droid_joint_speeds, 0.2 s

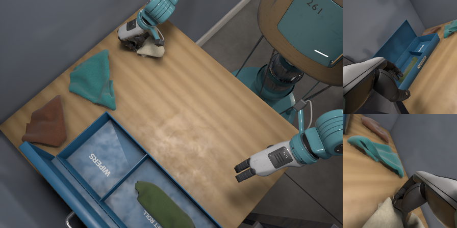R joints 5 40 -9 105 8 -82 65, 430 -435 873, -1 2 -100, 67 -74 -2, 0, tips 14 31 124, 18 45 123, 5 46 125. L joints 49 28 -42 114 31 -85 33, 519 107 1063, 13 -5 -99, -93 34 -14, 41, tips 15 -19 124, 21 -75 126, 4 -75 125. Torso joints 388. Base. Camera 716 22 1773, -21 -20 -96, -70 72 1

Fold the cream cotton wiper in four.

[0.03, 0.04, 0.05, 0.11, 0.07, -0.13, -0.03, 1.00, 0.000, 0.000, 0.000, 0.000, 0.000, 0.000, 0.000, 0.000, 0.000, 0.00, 0.00, 0.00, 0.00, 0.00, 0.00, 0.00, 0.57, 0.000, 0.000, 0.000, 0.000, 0.000, 0.000, 0.000, 0.000, 0.000, 0.000, 0.000, 0.000, 0.00]
